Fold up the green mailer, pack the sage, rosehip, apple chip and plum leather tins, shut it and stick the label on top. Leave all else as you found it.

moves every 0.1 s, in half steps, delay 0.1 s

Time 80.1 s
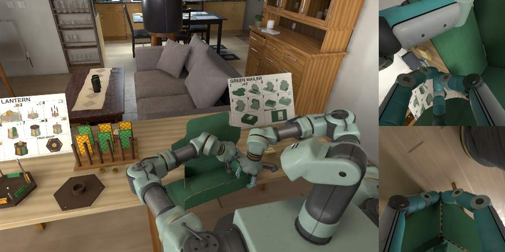C534 R569698433495600499424496435008t500487645i510502643m488504644e638617428 L562683459567562540446578469004t500495639i508489648m493489648e467649393

hold
hold
hold
R502504499
R502508499 Lm506510496
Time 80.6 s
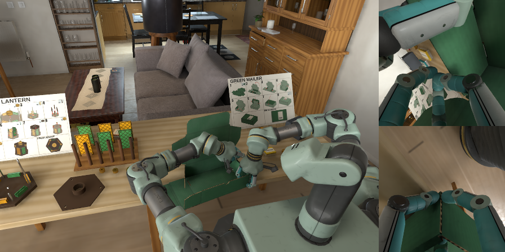C534 R569698433495600499424496435008t500487645i510502643m488504644e638617428 L562683459567562540446578470007t500493638i508488649m492488649e467649393

R502512499
R502514499 Li494506496
Rt500508496 Lt500515511i489506493m511506493
Lt500507507i476512481m524513480
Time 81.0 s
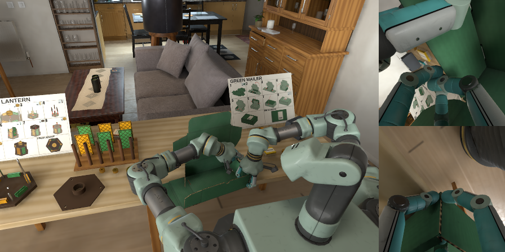C534 R569698433495600499424496435008t500487644i510502643m488504644e638618428 L562684459567562539445578469003t500485631i506497647m494496647e467650393

Lt500502505i470515473m530516472
Lt500517515i490501495m510502494
Ri497499499 Lt500517515i486501493m514503492
Li485502493m515504492
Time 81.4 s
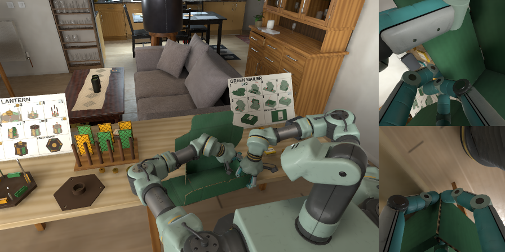C534 R569699433495600499424496435008t500486644i511501643m489504643e638618428 L563685459568562539446578469005t500479628i505504644m495502644e468650393

Lm515504492
Lt500519514i488500495m512502495
Lt500523517i496496500m504498500
L500522500t500525518i499494502m501496501
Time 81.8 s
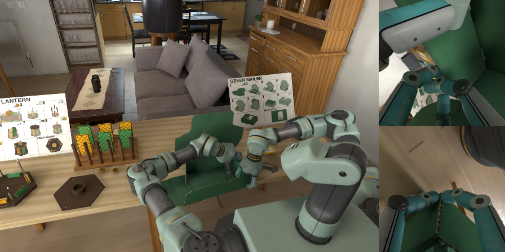C534 R569699433495600499424496435008t500486644i511501643m489504643e638618428 L563685459568562539446578470005t500479629i505503645m494501646e467650393

L499508498e502494503
L499492498i497498500m503500499e501484504
R500504497 L499476498m503501499e497478502
R502500499t500509495i497500499 L499466498t500517510
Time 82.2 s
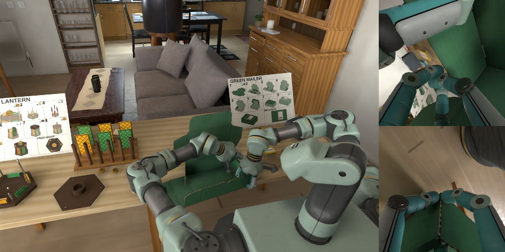C534 R569699433495600499424496435008t500487644i510502643m489505643e638618428 L562683459567563539446578469002t500487637i507499647m493498648e467648393

R502498499 L499454498500500500500t500517509i498498499m503499499
L495446494t500514508i498497499m503498499
L479454485t500520508i503494499m497495499
L464468482500502500500t500514508i498497499m502497499
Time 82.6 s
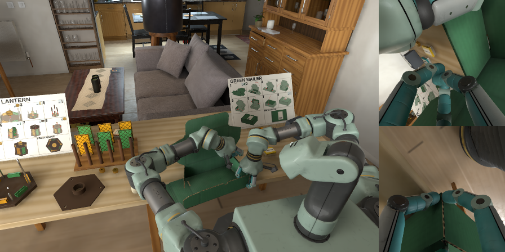C534 R569699433495600499424496435008t500488643i511503643m489506644e638617428 L561676459567563539445578468001t500492639i509502647m491501648e466644393

L450480479t500520507i504494499m496494499
L447484479t500510506i496498499m504499499
R499500506500502500500 L446486477500502500500t500513503i503494499m497495499
R496500515500504500500 L448486476t500500499i497498500m503498500
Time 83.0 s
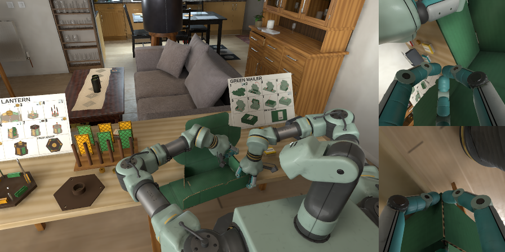C534 R569699433495600499424496435008t500488643i511503643m489505644e638617428 L553672456568563538445578469005t500510647i511497647m489497647e460641389

R494500522500506500500 L449486478500504500500t500507499i505494500m495494500
R493500525500508500500 L447486479t500504500i502497500m498497500
R493500525500508500500 L447486479t500511501i508495500m492495500
R494500522 L446486477500502500500t500504500i503498500m497498500
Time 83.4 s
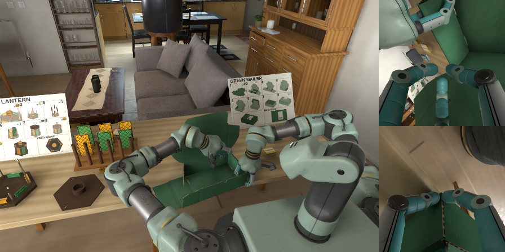C534 R568699437495600499422496437008t500488643i511503643m489506644e637618428 L544670452568563537445578470016t500516647i514492646m486492647e453641384

R496500515500504500500 L449486478t500508500i507496500m493496500
Rt500508496i496498498m506490495 L449486478500504500500t500503500i503498500m497498500
R500500503 L447486479t500507500i507496500m493496500
L447486479t500503500i503498500m497498500
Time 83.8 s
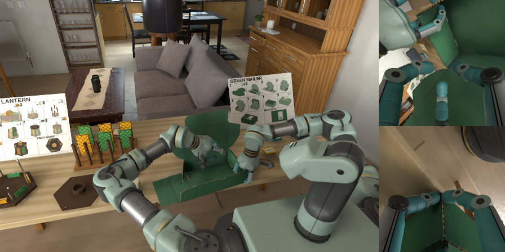C534 R567699439496600498421496439008t500488643i511503643m489506644e636618429 L535668449569563536444578471030t500524647i520489647m480489647e447640378

L447486479500502500500t500506500i506496500m494496500
L449486478t500503500i503498500m497498500
L449486478500502500500t500506500i506497500m494497500
L449488478500504500500t500503500i503498500m497498500
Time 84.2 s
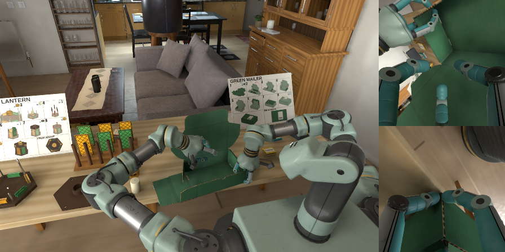C534 R567699439496600498421496439008t500488643i511503643m489506644e636618429 L526666445569563536444578471042t500530647i525485647m475485647e441640371

L447490479503506500500t500506500i505497500m495497500
L447494482507508502500t500503500i503498500
L447498482515512507500t500506500i505497500m495497500
L447502482523518511500t500503500i503498500m497498500
